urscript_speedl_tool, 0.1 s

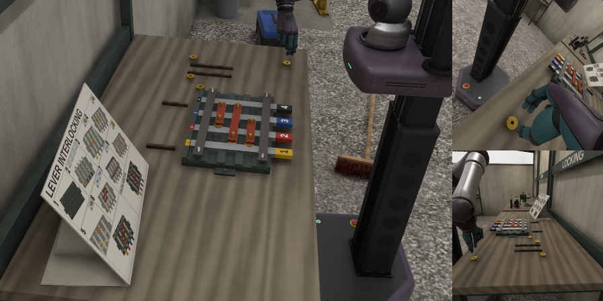R 277 880 1808, 0 100 -1, 13 -1 -99, 29, tips 15 25 125, 24 69 125, 6 68 126, -10 40 66, -21 39 59. Base. Camera 951, 3 60 80, 100 -5 0

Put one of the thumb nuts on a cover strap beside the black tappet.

speedl(in_tool([0.006, 0.002, 0.009, 0.00, 0.00, 0.00]), a=5)
rq_move(178)
set_thumb([0.000, 0.000, 0.000])
set_index([0.000, 0.000, 0.000])
set_middle([0.000, 0.000, 0.000])
set_ring([0.000, 0.000, 0.000])
set_little([0.000, 0.000, 0.000])
set_base([0.000, 0.000, 0.00])
